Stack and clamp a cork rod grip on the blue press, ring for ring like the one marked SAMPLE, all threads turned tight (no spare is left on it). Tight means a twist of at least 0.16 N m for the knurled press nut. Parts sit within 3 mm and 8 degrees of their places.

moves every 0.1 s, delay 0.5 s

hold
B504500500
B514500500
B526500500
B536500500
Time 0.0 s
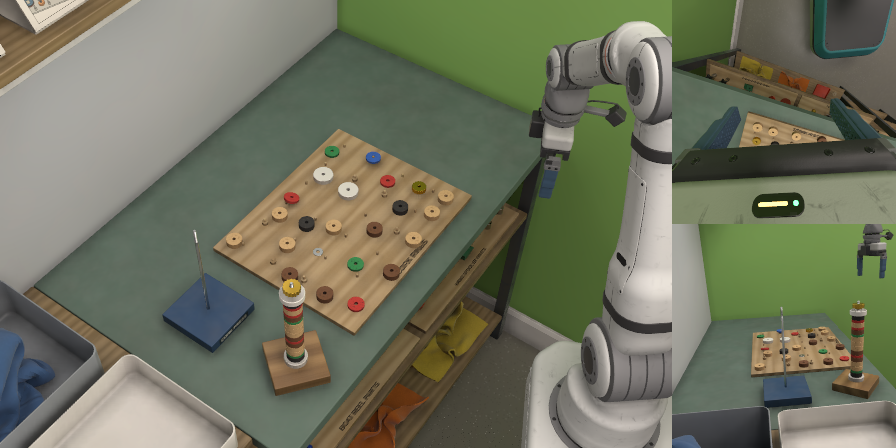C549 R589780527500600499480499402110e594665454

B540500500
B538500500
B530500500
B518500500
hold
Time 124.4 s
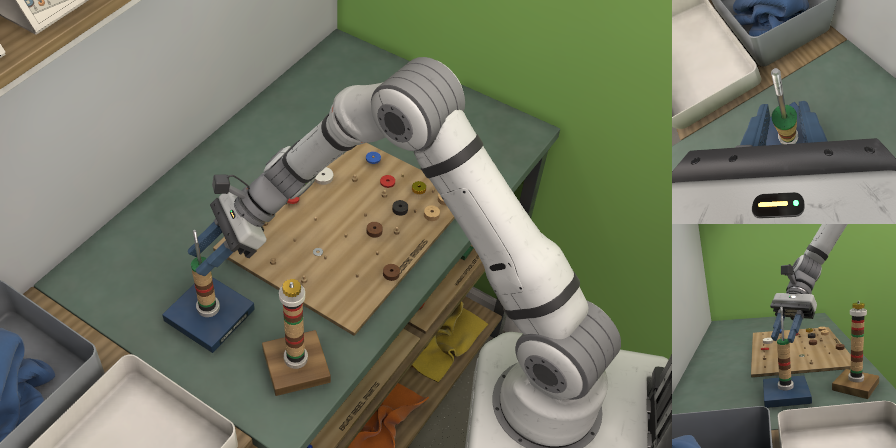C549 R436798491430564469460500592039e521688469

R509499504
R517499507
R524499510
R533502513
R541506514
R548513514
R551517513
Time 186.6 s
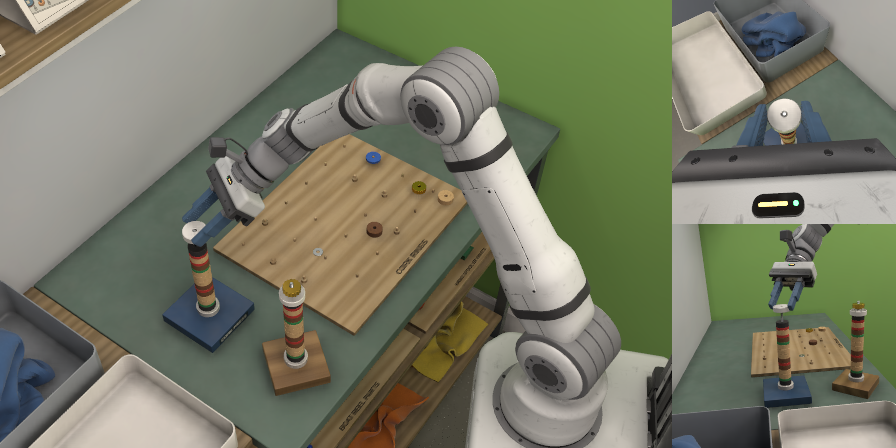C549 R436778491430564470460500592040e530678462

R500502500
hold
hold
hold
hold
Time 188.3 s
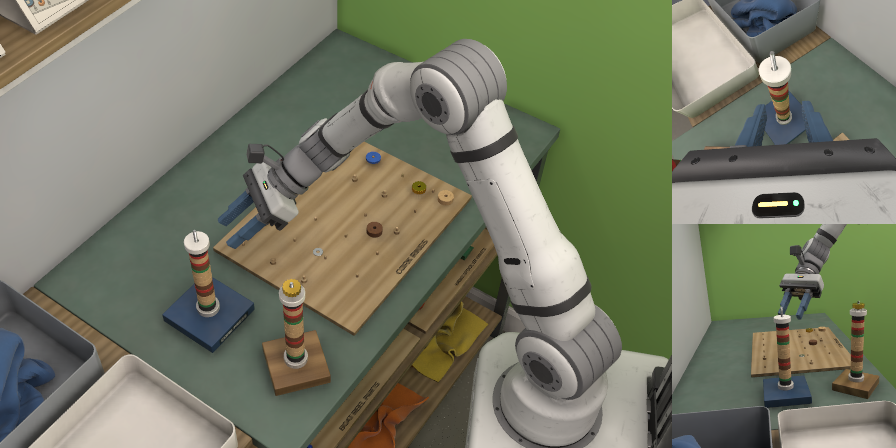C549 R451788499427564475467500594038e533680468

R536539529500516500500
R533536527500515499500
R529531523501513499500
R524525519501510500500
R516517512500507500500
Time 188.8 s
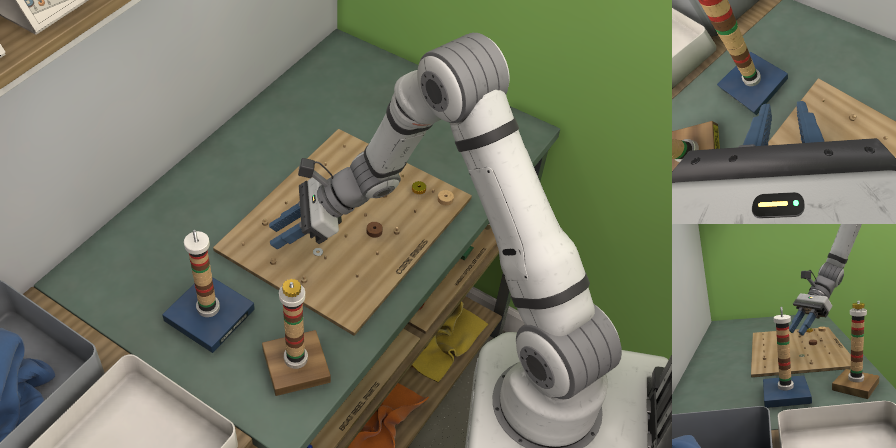C549 R469808514423564496495500600030e537686480

R510510507500505500500
R504504503
hold
hold
hold
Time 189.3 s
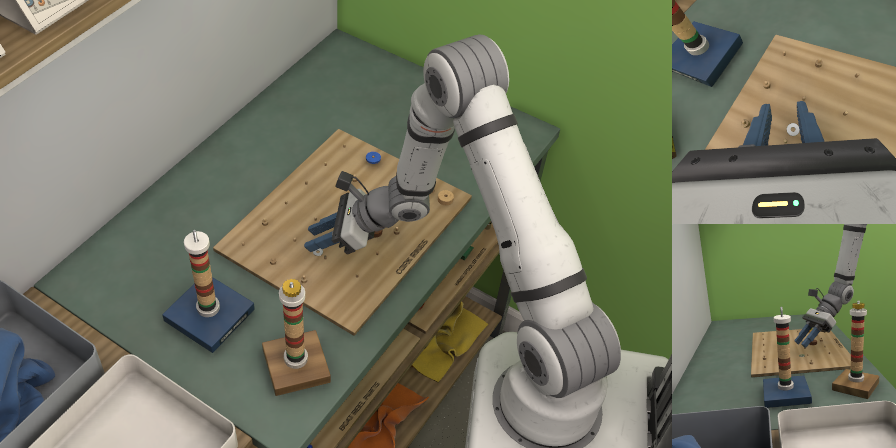C549 R484824525424564513517500599030e540696492

R500503500
R500508500
R499514501
R498516501
R499514501
R500510500
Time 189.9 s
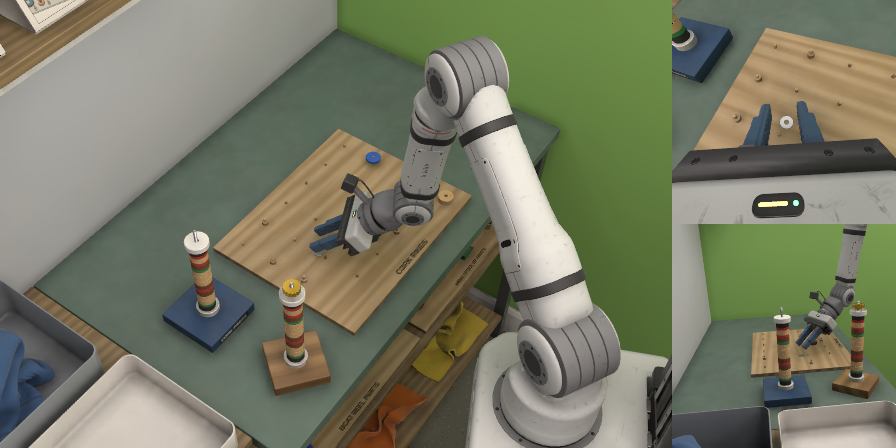C549 R486825526425564516520500598030e541698495

R501505500
hold
R500500500
hold
hold
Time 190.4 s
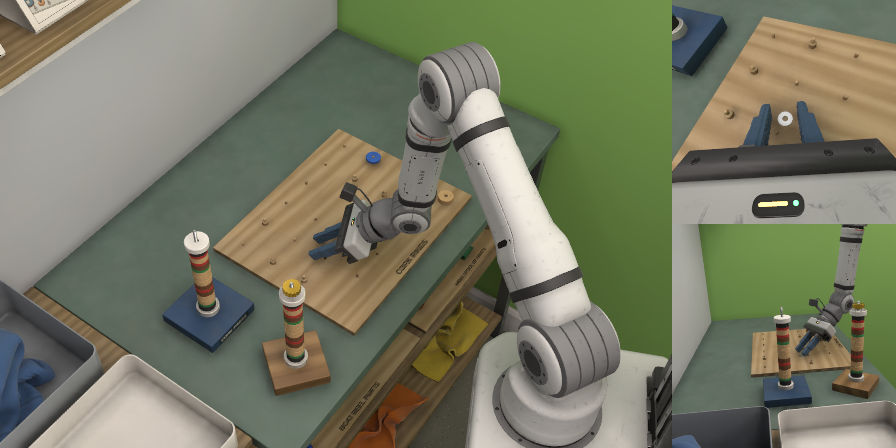C549 R485832527425564515520500598030e539703498

hold
R500501500500500499469
hold
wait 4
R500500500500500500500
R500497500
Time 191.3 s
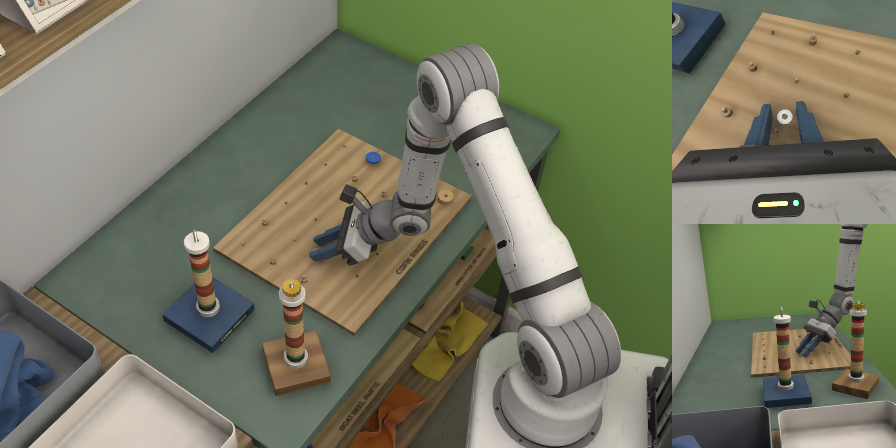C549 R485833527425564516520500598024e538704498

R500492500
R499482499
R497474497
R490468492500496500500
R483465486500492500500
R476461481500488500500
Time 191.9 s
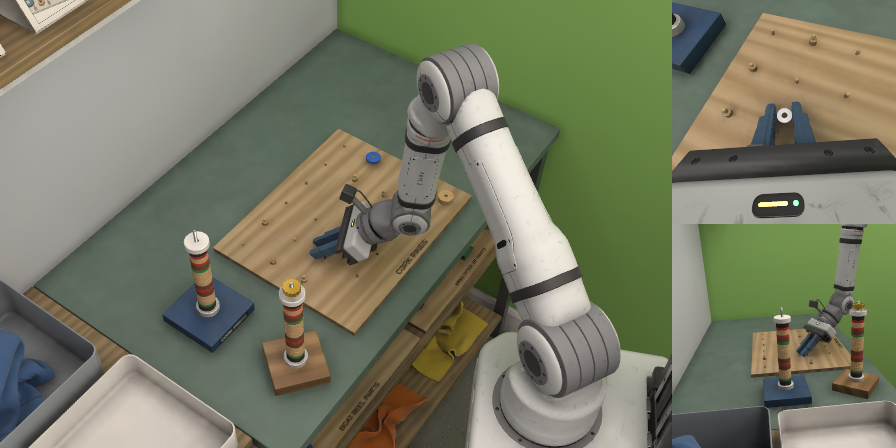C549 R485832527425564516520500598018e538704498

R471458477500487501500
R469456475500486500500
R468457474499486500500
R469456475499486500500
R469457474500486501500
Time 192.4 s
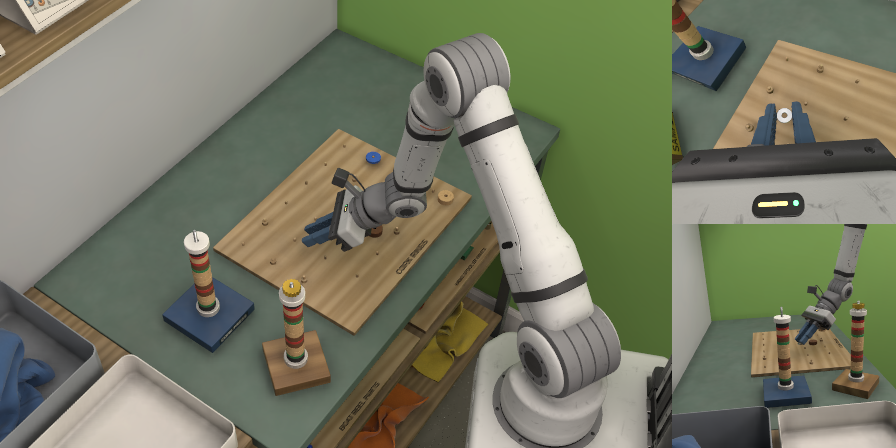C549 R481818523424565511514500599018e540694490

R469456475500486501500
R469457474500485500500
R470457475500485500500
R470459475500485501500
R469468476499488501500
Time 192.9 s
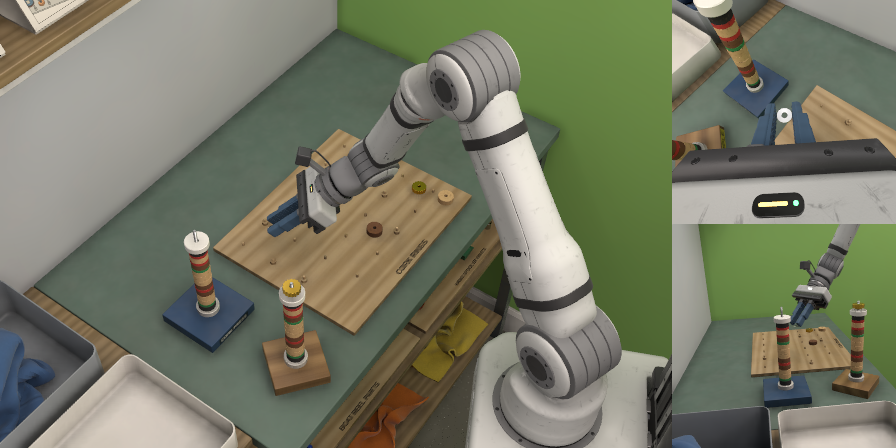C549 R465797511424565492490500599018e539681475

R468478479499492500500
R469490483500496500500
R473497486
R481502490
R487502494
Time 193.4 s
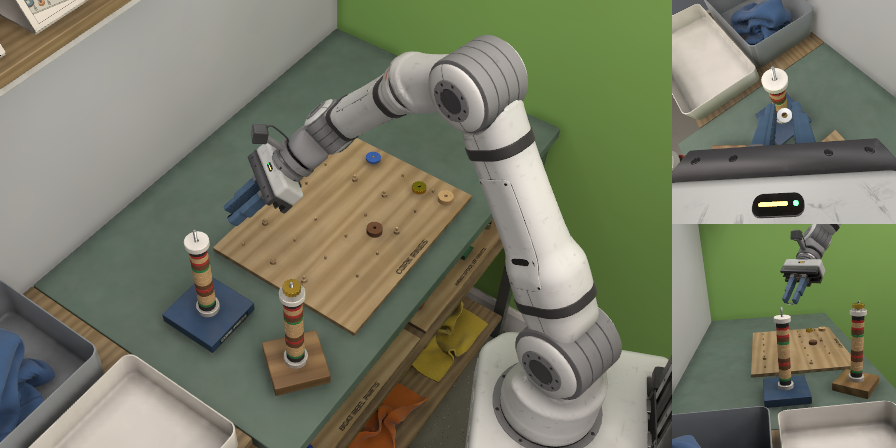C549 R450776498428564474465500594018e538675464

hold
hold
hold
R500500500
hold
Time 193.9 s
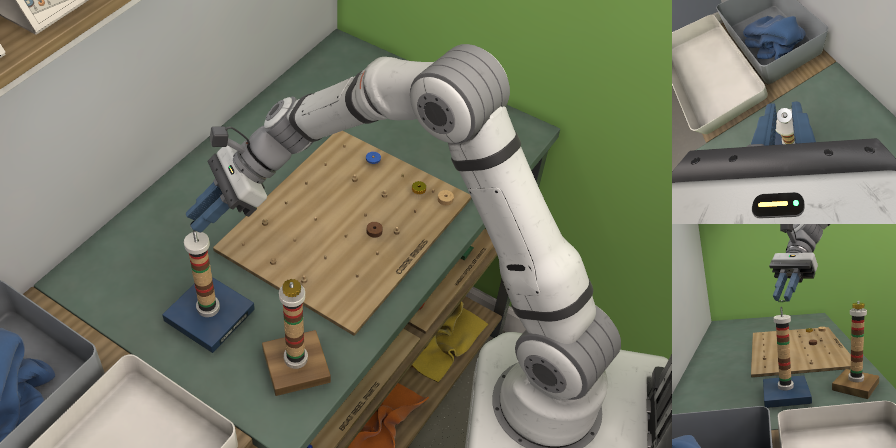C549 R437773491430565470460500592018e533676460

R500501500
R502503501
R502505501
R501505500
R500504500
R500504500
R500504500
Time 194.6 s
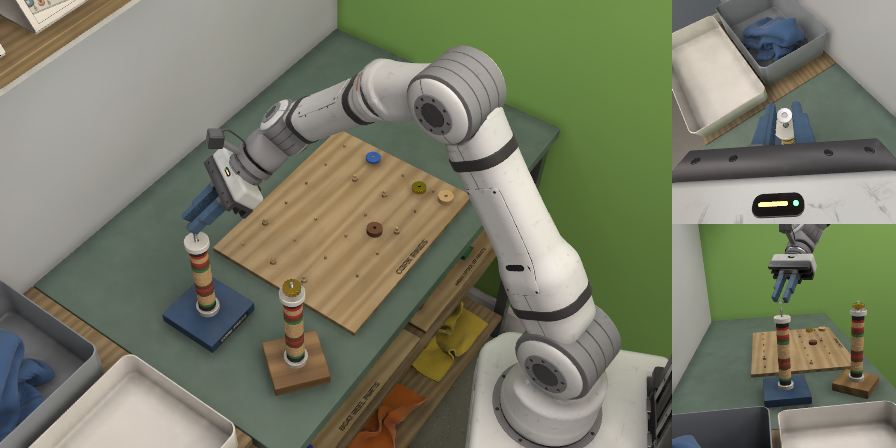C549 R436773491430564470461500592018e532676460

R500504500
R500503500
hold
hold
hold
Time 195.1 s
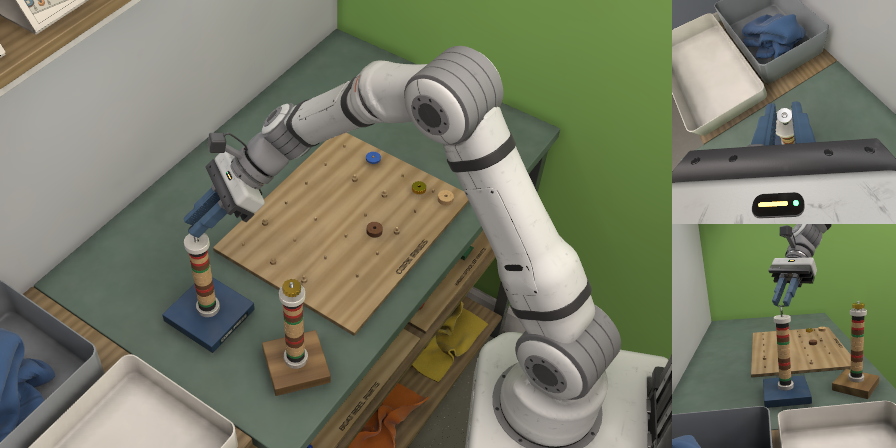C549 R436775491430564470461500592018e531677461

R500504500
R500509500
R500512500
R501511500500500500512
R501507500
R500503500
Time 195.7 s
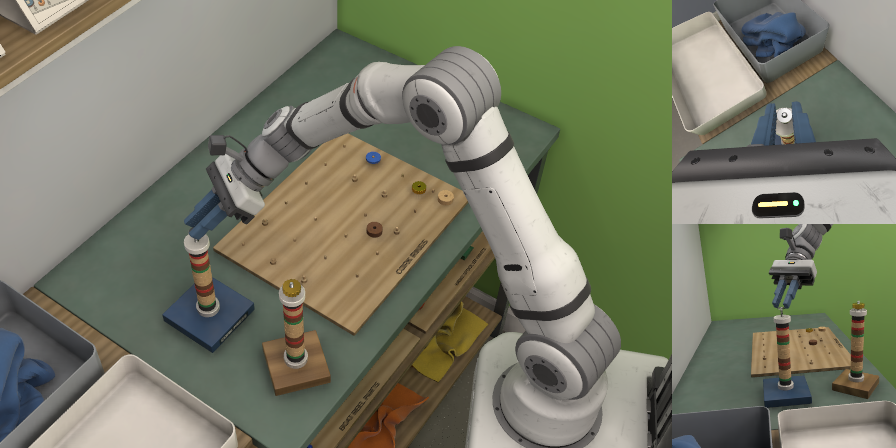C549 R436777491430564470461500592018e531678462

R500501500
hold
hold
hold
hold
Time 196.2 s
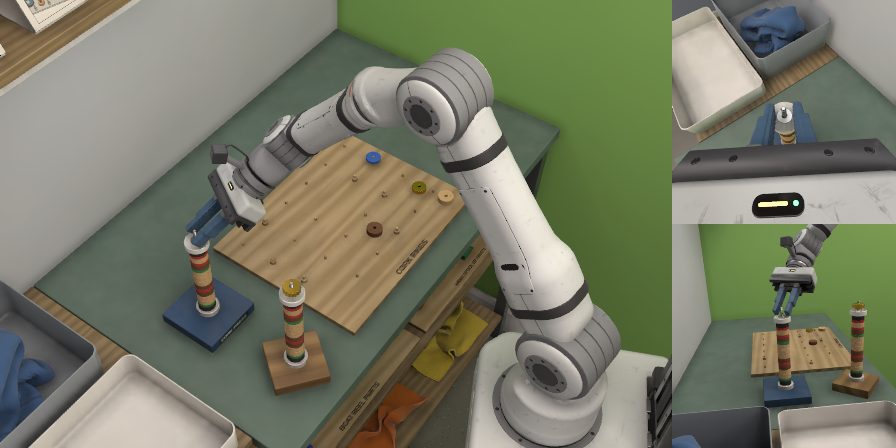C549 R436781491430564470461500592025e529680463

hold
R504499502
R508499504
R517499508
R525500512500500500511
R532503517501499498500
R536508522503498496500
R540515528505497492500
R543521533506496490500
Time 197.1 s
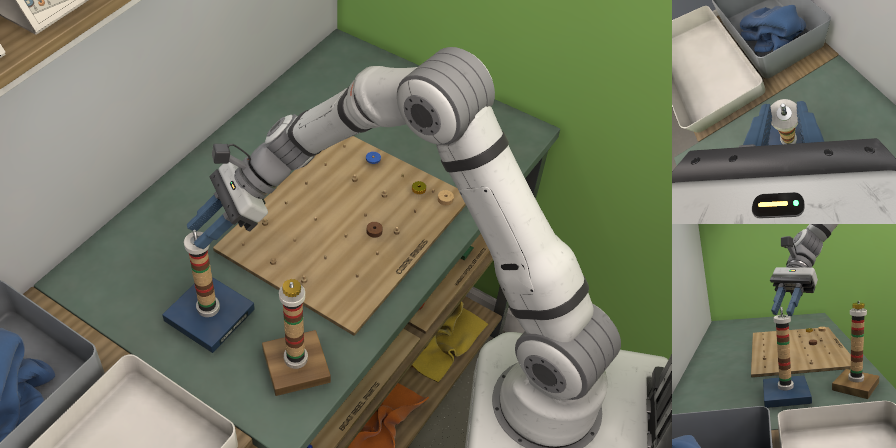C549 R438781492430564470460500592030e529679464

R544523535507495489500
R545525535507495489500
R545524535507495489500
R545524536507495489500
R545524536507496489500
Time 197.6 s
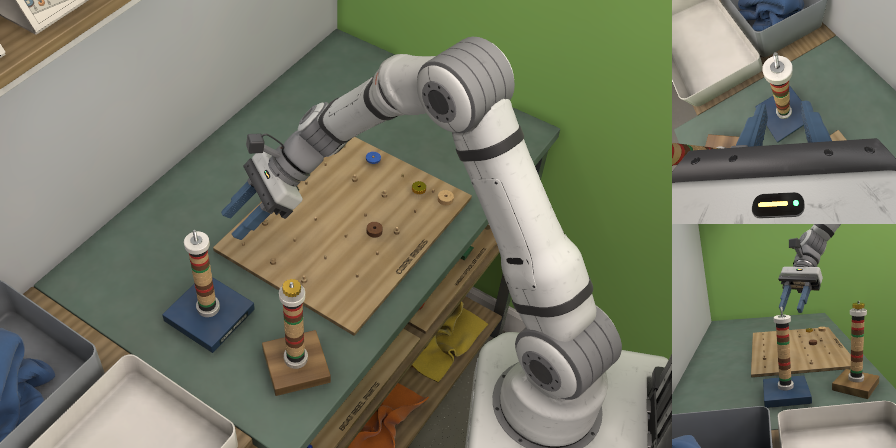C549 R451783499432567470459499591041e536678468

R545523536507496489500
R545523536508496489500
R545523536508495489500
R545524536507495489500
R545523536507495489500
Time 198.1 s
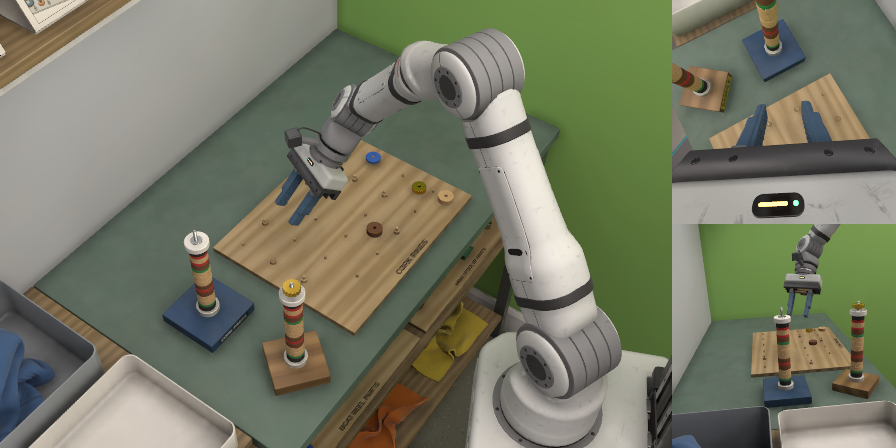C549 R476796518450583474450497587041e541682477

R545523536508496490500
R545523536508496490500
R545523536507495489500
R544523537507495489500
R542521535507496489500
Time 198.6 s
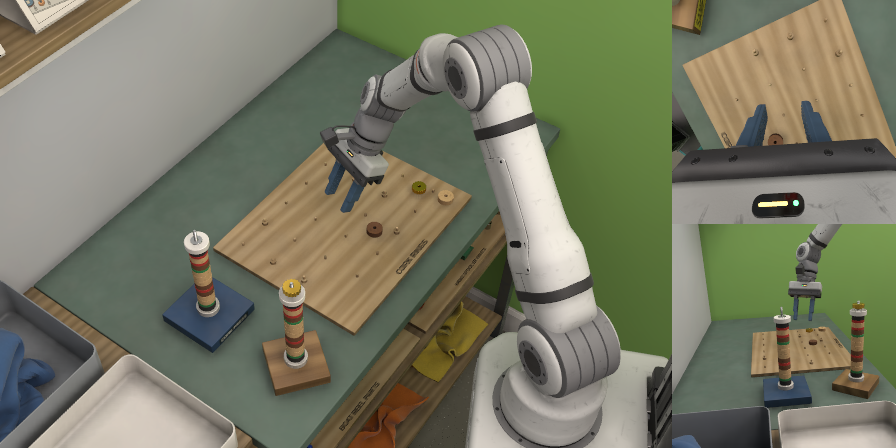C549 R499808535468593481443497582041e546687486

R540519532507496490500
R534516528506496492500
R527513522505497494500
R518509515504499495500
R511505509503499497500
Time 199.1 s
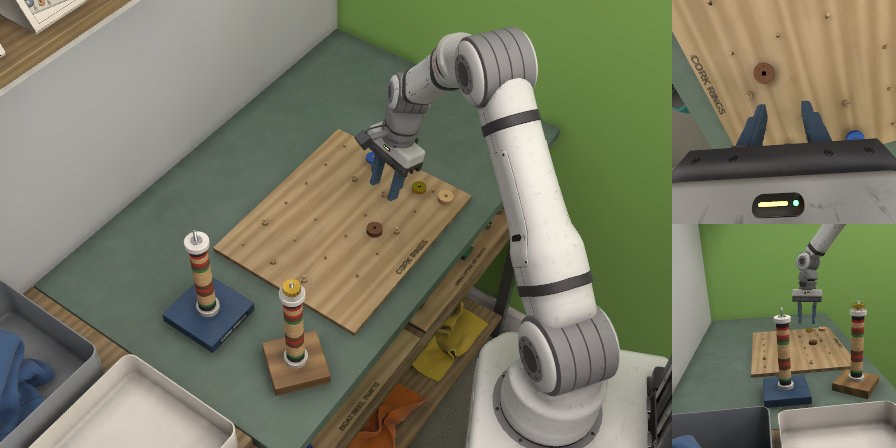C549 R522819553486599490436498577041e551695496

R504502505
hold
R500500500
hold
hold
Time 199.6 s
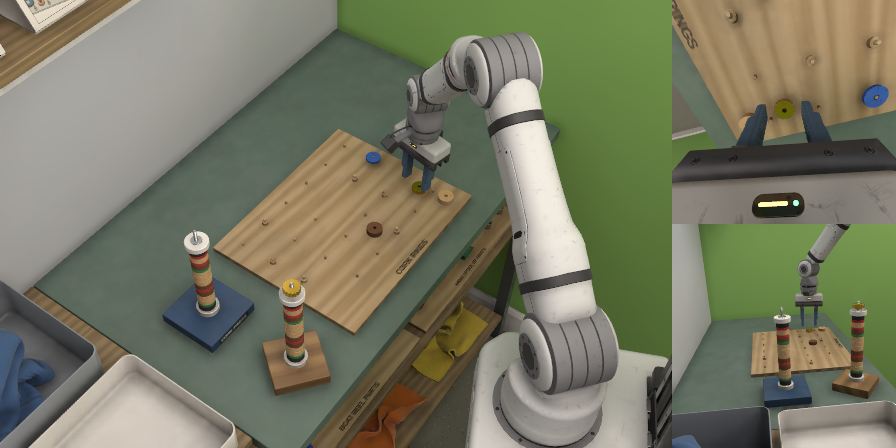C549 R538827566498600499432500573041e555702503

R500503500
R500507500
R501512500
R501514500
R501513499
R500509500
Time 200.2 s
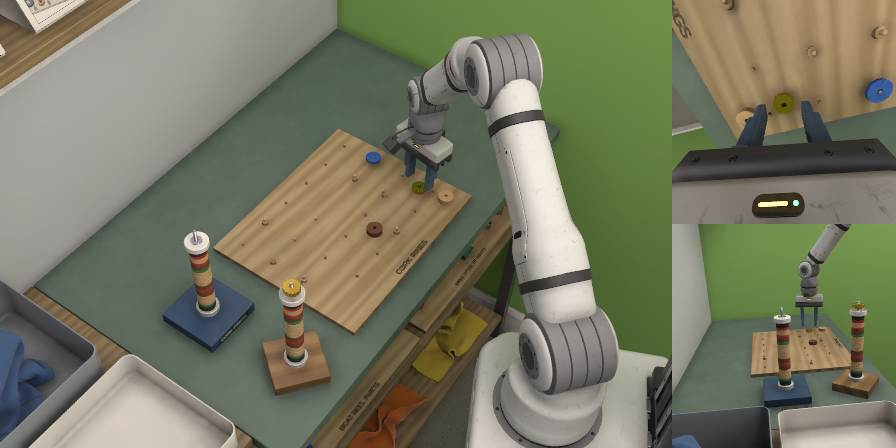C549 R539827567500600500431500573041e555702503

R500505500
hold
hold
R500500500500500499460
hold
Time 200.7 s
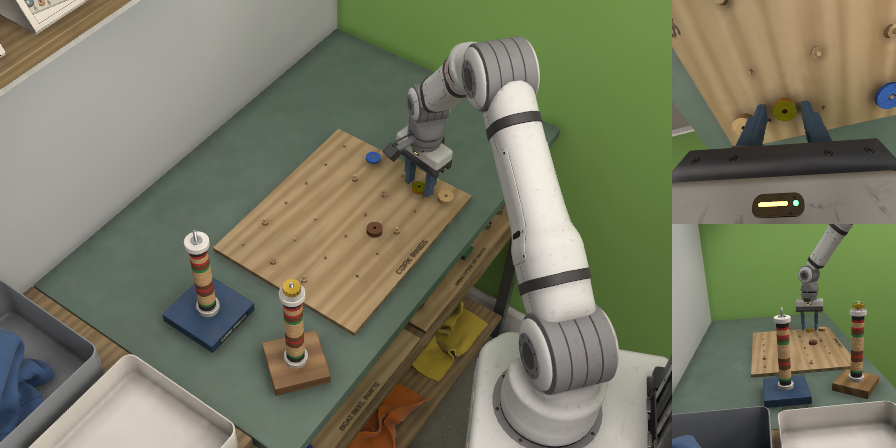C549 R539833567500600500431500573041e554705505

hold
hold
R500499500
R500495500
R500490499
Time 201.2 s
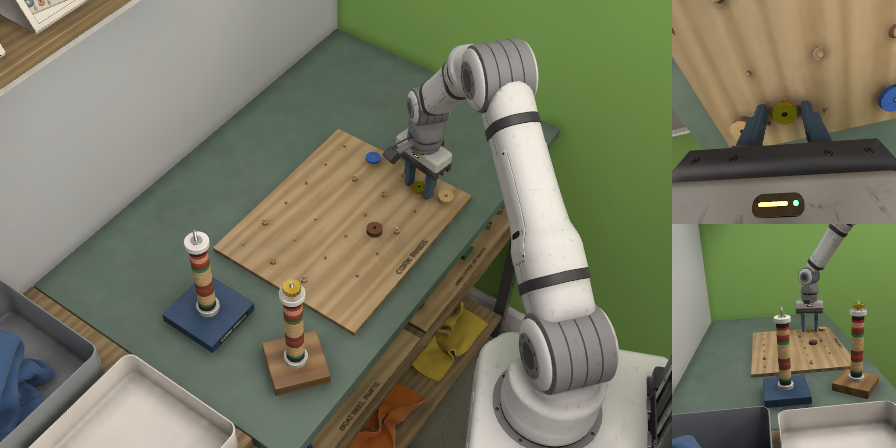C549 R539834567500600500431500573039e554706506

R498481498
R495475496
R488474492500495500500
R481477487499489500500
R471478480499484500500
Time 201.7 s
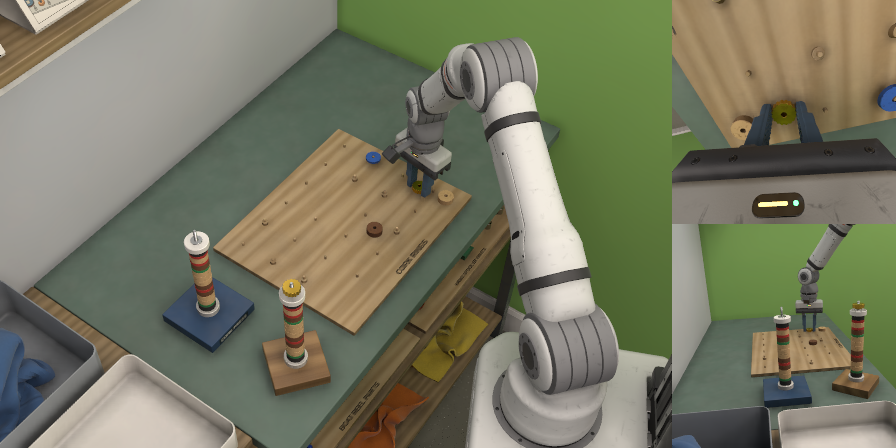C549 R539833567500600500431500573029e554706505

R465476475500482500500
R460475472500480500500
R460475471500480500500
R460476471499480500500
R460476471500480501500
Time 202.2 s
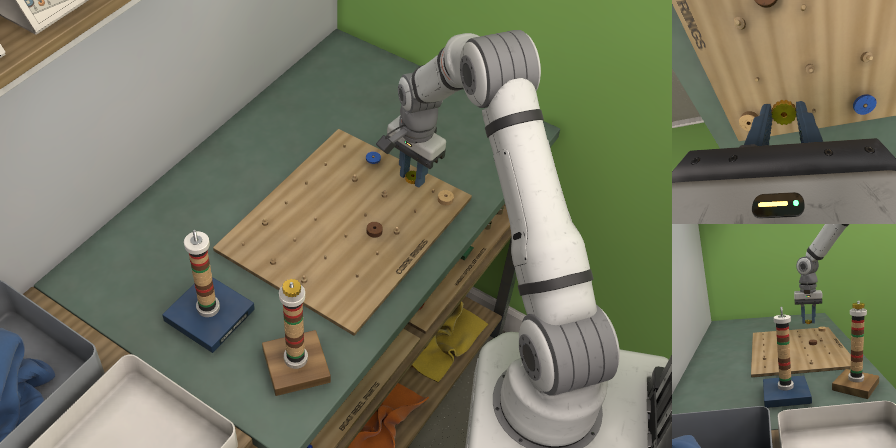C549 R534822563500600500425500566029e553699500

R460475472500479501500
R460475472500480500500
R460475472499480500500
R460475471499480500500
R460476471500480500500
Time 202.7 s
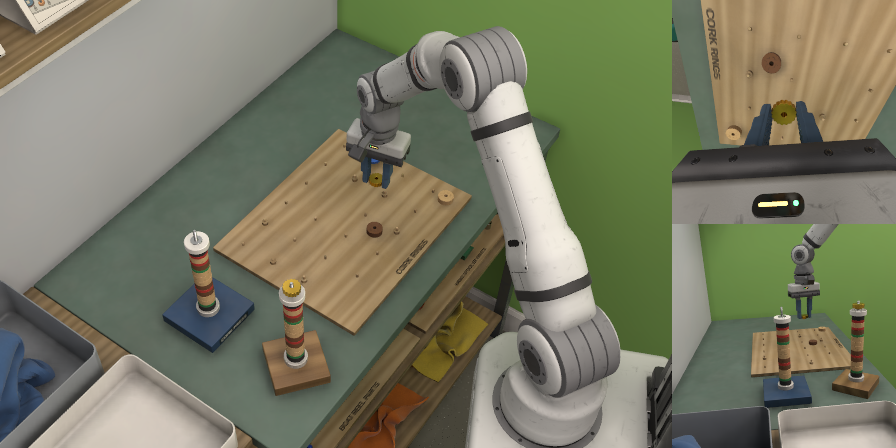C549 R514810549501600500407500537029e544689488

R460475472500480500500
R460476471500480500500
R460475472499479500500
R460475472500479500500
R460476472500480501500
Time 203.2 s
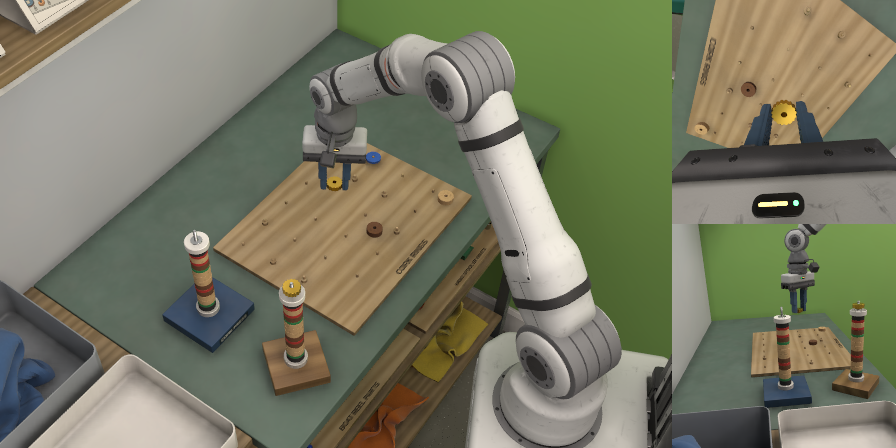C549 R494798535500600500400500502029e538683476

R460476471500480501500
R460475471499480500500
R460475472500480500500
R461476473500480500500
R466479475500480500500
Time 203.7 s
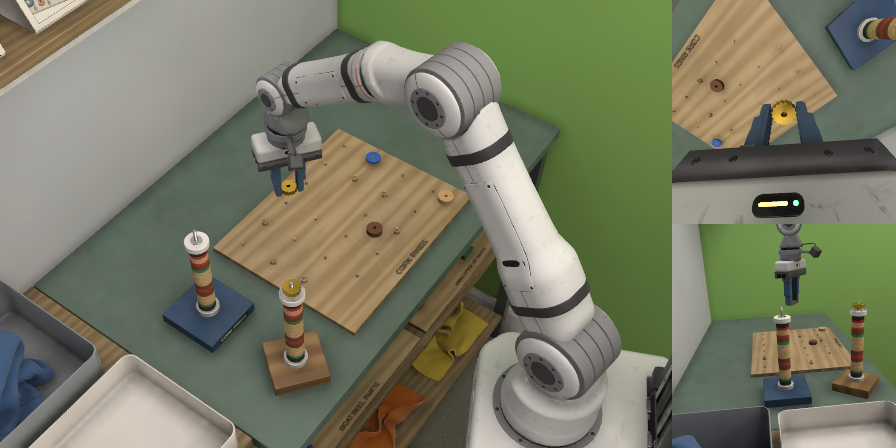C549 R473785522501600500406501467029e531680466

R471483478499481500500
R471489479499486500500
R468492478500492501500
R469497478
R474501481500499500500
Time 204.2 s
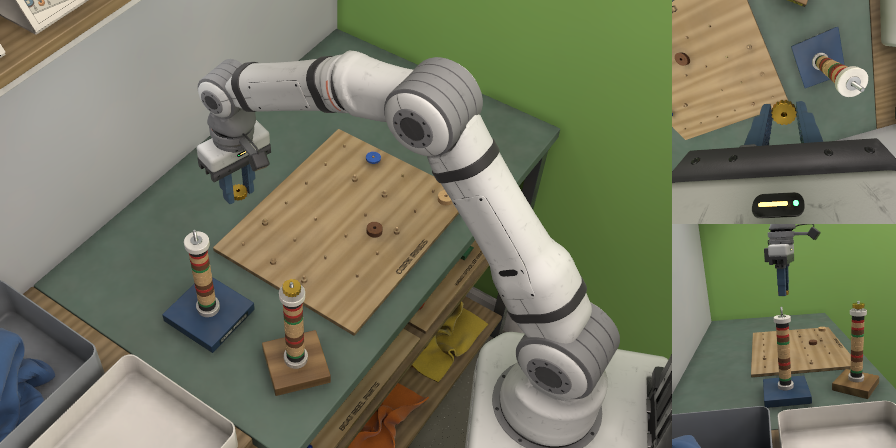C549 R453773508500600500423500436029e525680458

R482503487
R488503492
R495501496
hold
hold
